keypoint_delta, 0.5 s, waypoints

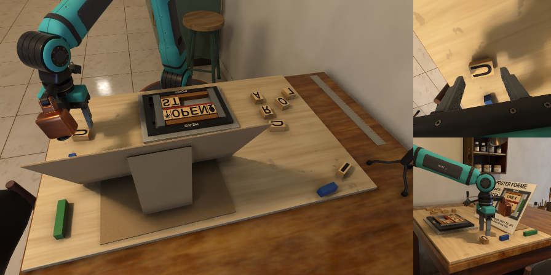R -364 521 558, 0 100 0, 99 0 11, 64. Camera 593, 2 71 70, 100 -3 0

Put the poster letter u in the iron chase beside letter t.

R500528500
